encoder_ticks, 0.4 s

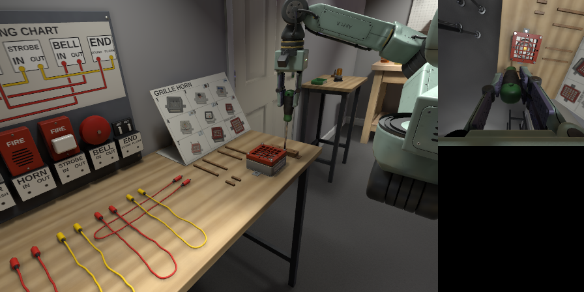R joints 79 114 -61 105 -57 109 -72, 599 -129 236, 0 0 -100, 94 34 0, 31. Torso joints 614. Base. Camera 131 483 449, 73 -52 -44, -60 -80 -6
2949,3349,1355,3240,1395,3286,1227,31,614,0,0,2048

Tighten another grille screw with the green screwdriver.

2948,3356,1345,3240,1400,3277,1874,22,614,0,0,2048
